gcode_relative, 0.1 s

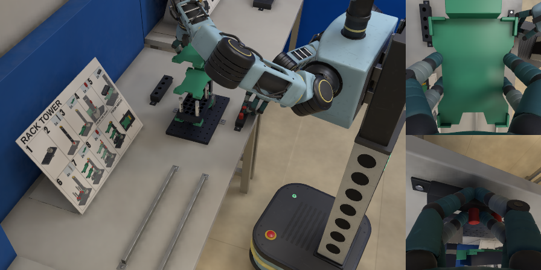R 340 15 31, 38 28 -88, -59 81 0, 0, tips 19 -5 131, 19 8 131, -19 15 131, -19 -14 131. L 486 157 310, 7 -33 -94, -98 -20 0, 72, tips 18 44 131, 19 -44 131, -19 -42 131, -19 42 131. Base. Camera -171 1162 1117, 38 -61 -70, -85 -53 0

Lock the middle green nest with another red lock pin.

T2 G91 G1 X0.0 Y0.0 Z0.0 A0.0 B0.0 C0.0 S56.7
